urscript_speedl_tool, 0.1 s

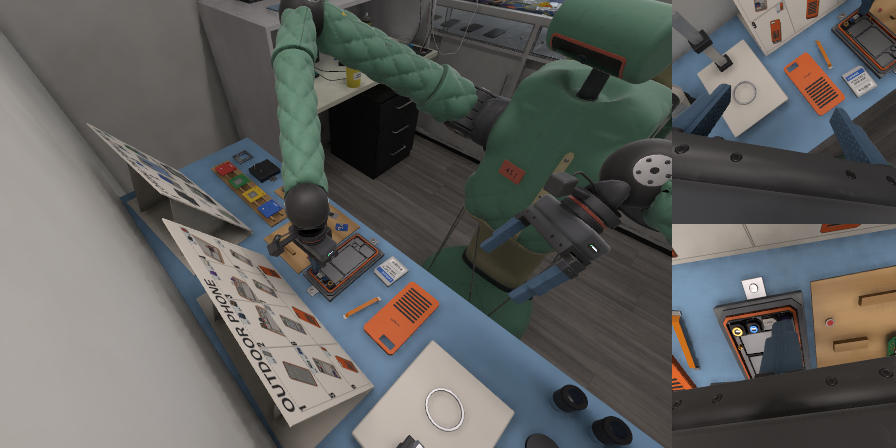R -71 618 407, 0 100 0, -71 0 70, 0. L 251 416 263, -65 73 -19, 6 29 95, 110. Base. Camera 1483, -3 75 66, 100 4 0

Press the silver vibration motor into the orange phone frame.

speedl(in_tool([-0.028, 0.067, -0.046, -0.01, 0.00, -0.65]), a=5) # right
rq_move(236) # right
speedl(in_tool([-0.004, -0.003, -0.003, 0.00, 0.00, 0.00]), a=5) # left
rq_move(0) # left
set_base([0.000, 0.000, 0.00])
